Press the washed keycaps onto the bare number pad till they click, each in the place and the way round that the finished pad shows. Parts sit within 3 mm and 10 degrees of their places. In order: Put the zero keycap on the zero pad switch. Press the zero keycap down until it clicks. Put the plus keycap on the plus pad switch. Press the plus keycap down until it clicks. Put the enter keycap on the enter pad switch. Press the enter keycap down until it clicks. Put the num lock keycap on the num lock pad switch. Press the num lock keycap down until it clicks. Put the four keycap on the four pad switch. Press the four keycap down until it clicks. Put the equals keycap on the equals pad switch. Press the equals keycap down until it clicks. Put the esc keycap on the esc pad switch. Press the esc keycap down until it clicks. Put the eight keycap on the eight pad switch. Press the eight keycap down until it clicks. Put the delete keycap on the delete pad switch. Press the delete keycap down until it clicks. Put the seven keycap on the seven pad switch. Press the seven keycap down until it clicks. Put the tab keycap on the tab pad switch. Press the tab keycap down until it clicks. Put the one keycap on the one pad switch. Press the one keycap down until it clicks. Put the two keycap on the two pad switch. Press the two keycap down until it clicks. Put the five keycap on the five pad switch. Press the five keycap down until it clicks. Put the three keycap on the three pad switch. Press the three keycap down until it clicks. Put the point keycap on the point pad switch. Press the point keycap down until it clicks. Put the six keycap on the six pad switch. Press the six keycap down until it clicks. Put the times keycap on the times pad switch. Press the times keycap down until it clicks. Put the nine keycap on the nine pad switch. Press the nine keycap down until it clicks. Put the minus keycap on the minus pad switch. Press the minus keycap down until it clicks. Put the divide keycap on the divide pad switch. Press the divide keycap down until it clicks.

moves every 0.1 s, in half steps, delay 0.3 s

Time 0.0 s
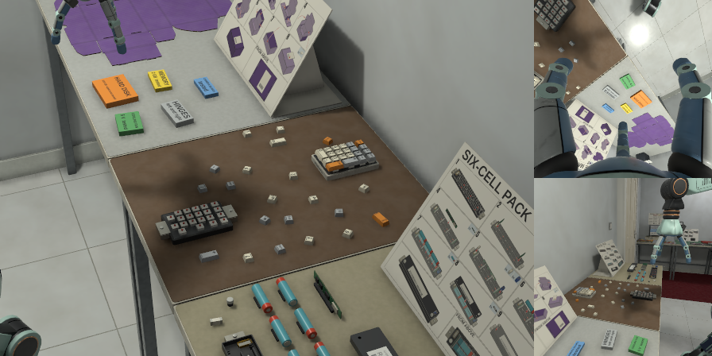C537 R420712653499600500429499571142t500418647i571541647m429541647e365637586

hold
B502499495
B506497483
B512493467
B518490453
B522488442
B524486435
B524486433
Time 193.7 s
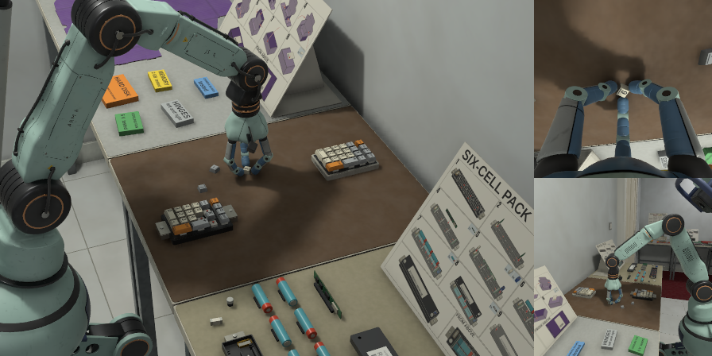C537 R496792647500600500407500536019t500482646i515509646m485509646e435682607

Rt500503498i495497497m505497497
Rt500504497i493496496m507496496
hold
Ri494497497m506497497
hold
hold
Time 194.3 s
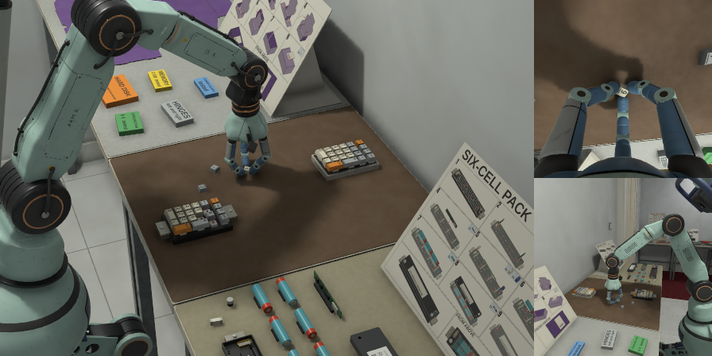C537 R496792647500600500407500536014t500486646i514507646m486507646e435682607

R502490501
R501474498500502500500
R496460491500514500500
R490454481500528500500
R485458469500544500500
R480468457500560500500
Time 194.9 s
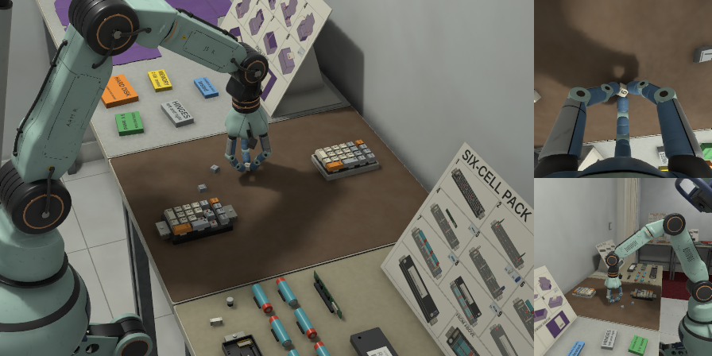C537 R496788647500600500407500538014t500486646i513507646m486507646e434681606

R476484448500576500500
R472496442500586500500
R472500442500588500500
R472500439499590502500
R470500438499590502500
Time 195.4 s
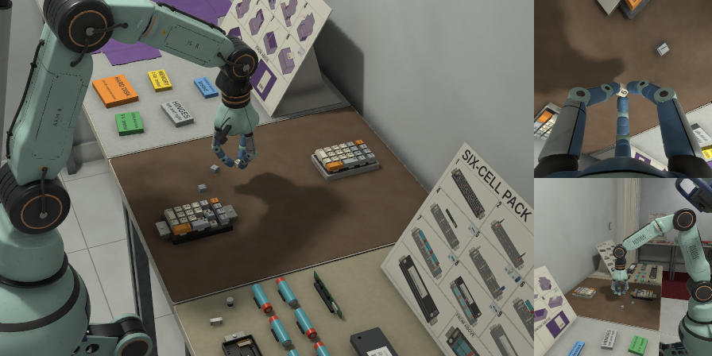C537 R491780636501600500441500581014t500486646i513507646m486507646e425676599

R472500439500588500500
R472500439500588500500
R471500441500590500500
R471500441500588500500
R471500441499586502500
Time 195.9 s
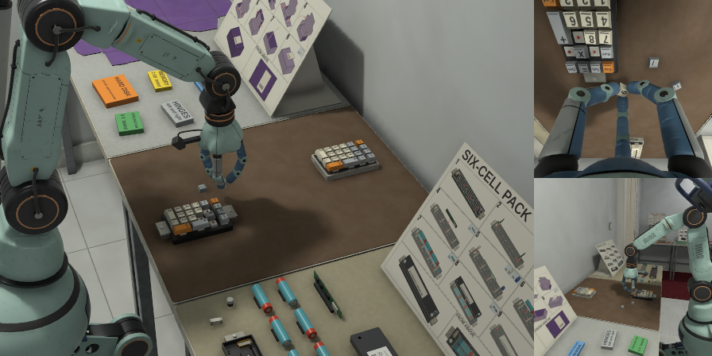C537 R483780619500600500523500597014t500486646i513507646m486507646e414672594

R474506447499578502500
R481514455498566499500
R487516470498546499500
R490512481500528500500
R496508491499514502500t500503499i494498498m506498498
